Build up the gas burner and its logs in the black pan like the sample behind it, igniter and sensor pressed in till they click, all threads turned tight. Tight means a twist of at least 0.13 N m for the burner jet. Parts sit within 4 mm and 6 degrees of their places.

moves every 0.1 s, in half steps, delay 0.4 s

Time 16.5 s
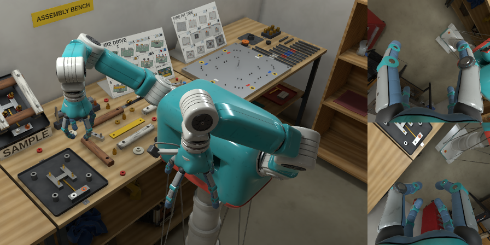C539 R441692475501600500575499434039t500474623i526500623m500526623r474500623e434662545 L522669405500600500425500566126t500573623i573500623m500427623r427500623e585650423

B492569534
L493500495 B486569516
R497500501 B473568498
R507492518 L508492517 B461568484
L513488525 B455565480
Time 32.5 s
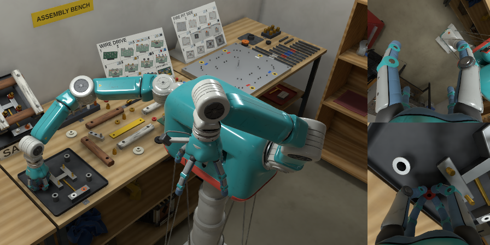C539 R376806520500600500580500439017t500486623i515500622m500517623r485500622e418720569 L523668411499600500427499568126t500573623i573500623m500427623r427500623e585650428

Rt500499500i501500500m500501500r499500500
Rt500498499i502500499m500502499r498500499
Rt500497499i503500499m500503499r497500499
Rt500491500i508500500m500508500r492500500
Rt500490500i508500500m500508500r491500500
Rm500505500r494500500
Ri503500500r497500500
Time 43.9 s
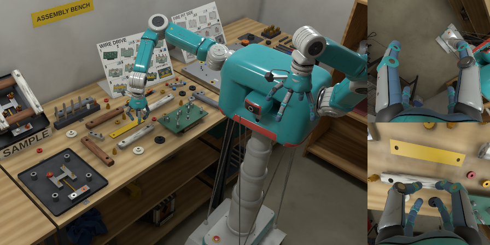C539 R468787619500600500598500520039t500474623i526500623m500527623r473500623e488697680 L594668488499600500422500563126t500573623i573500623m500427623r427500623e654650509

B490498487
R497498497
hold
hold
hold
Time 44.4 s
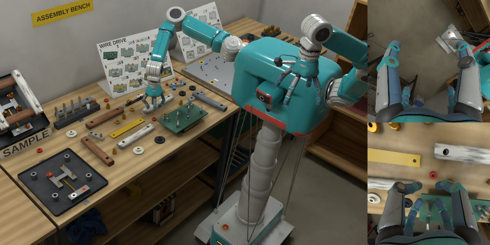C539 R483786643500600500599500516039t500474623i526500623m500527623r473500623e505698702 L602668506499600500425500566126t500573623i573500623m500427623r427500623e664650523

hold
hold
hold
L500498500
hold
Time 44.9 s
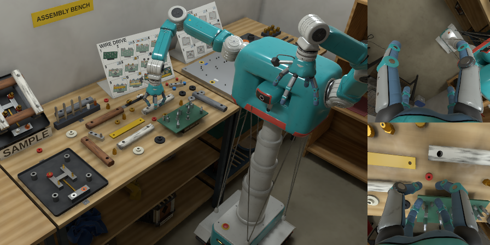C539 R484786645500600500599500514039t500474623i526500623m500527623r473500623e506698704 L601668507499600500426499568126t500573623i573500623m500427623r427500623e662650523

R501500503 B500500500
R499516502 L502498501
R501536503
R500558504
R500572504
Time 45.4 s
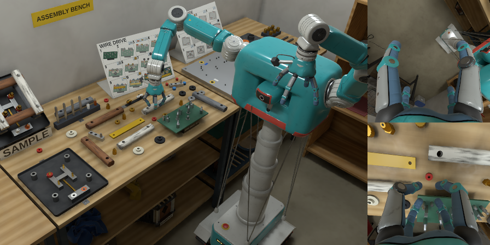C539 R483786645500600500599500514039t500474623i526500623m500527623r473500623e506698704 L600668507499600500426499568126t500573623i573500623m500427623r427500623e662650523

R501564503
R502548501
R502536501
R501524503
R501510503
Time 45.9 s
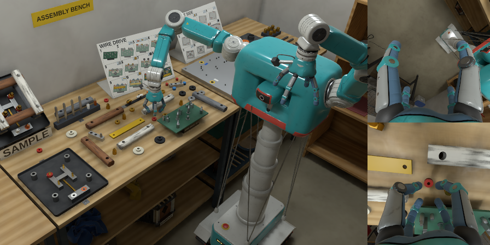C539 R483799646500600500599500514039t500474623i526500623m500527623r473500623e503703700 L601668507499600500426499568126t500573623i573500623m500427623r427500623e662650523

R502500501
hold
hold
Rt500504500i496500500m500495500r504500500
Rt500505500i495500500r505500500
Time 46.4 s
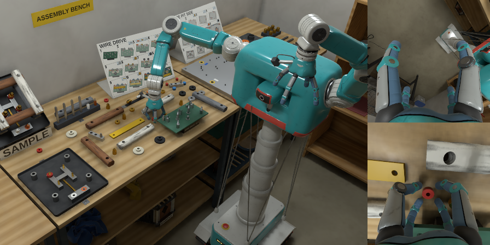C539 R483808646500600500599500514039t500474623i526500623m500527623r473500623e501707697 L600668507499600500426499568126t500573623i573500623m500427623r427500623e662650523

Rt500505500i495500500m500494500r505500500
Rt500505500i495500500m500494500r505500500
Rt500505500i495500500m500494500r505500500
R500498500t500505500i494500500m500494500r505500500
Rt500505500i494500500m500494500r505500500
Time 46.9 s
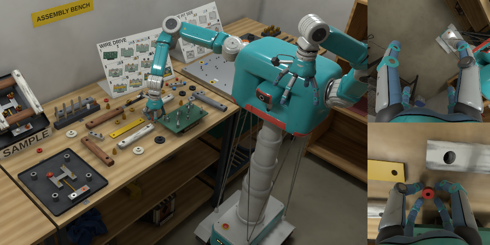C539 R483808646500600500599500514033t500477623i524500623m500524623r476500623e501707697 L601668507499600500426499568126t500573623i573500623m500427623r427500623e662650523

Rt500500499i494500500m500499500r505500500
Rt500503498i495500497m500494497r505500498
Rt500510495i485500492m500484492r514500493
Rt500517491i477500485m500476485r523500486
Rt500518490i475500484m500474483r525500484
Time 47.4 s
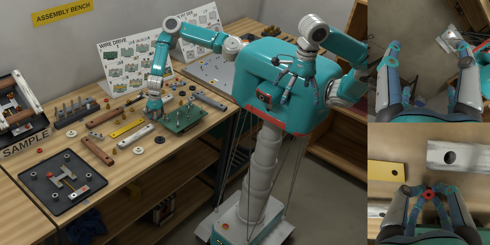C539 R483808646500600500599500514021t500483624i517500624m500517624r482500624e501707697 L601668507499600500426499568126t500573623i573500623m500427623r427500623e662650523

R502494501
R502476501
R500454500
R500432500
R501416494500498500500
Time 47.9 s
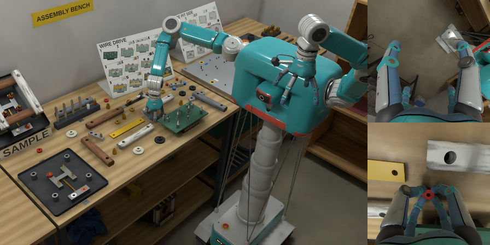C539 R483809646500600500599500514017t500485622i515500623m500515623r484500623e501707697 L601668507499600500426499568126t500573623i573500623m500427623r427500623e662650523

R498416460500488500500
R494428423500478500500
R493456396500470500500e469506432
R492478383498466499500e464510408
R493490388500466500500e468518403
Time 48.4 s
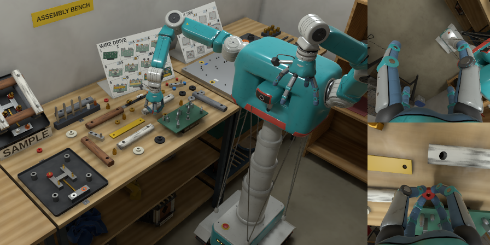C539 R483795645500600500599500515017t500485622i515500623m500515623r484500623e504701702 L601668507499600500426499568126t500573623i573500623m500427623r427500623e662650523

R495492402500470500500
R497494427498478499500
R499496454498486499500
R500496476499492502500
R501496494499498502500
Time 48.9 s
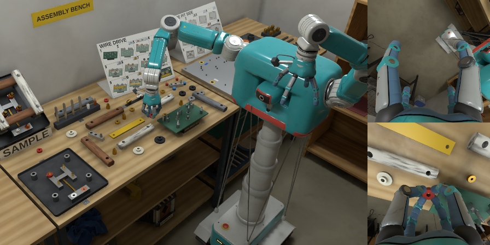C539 R481784618500600500591500542017t500485622i515500623m500515623r484500623e497703683 L600668506499600500426499567126t500573623i573500623m500427623r427500623e662650523

hold
hold
hold
hold
B507500498
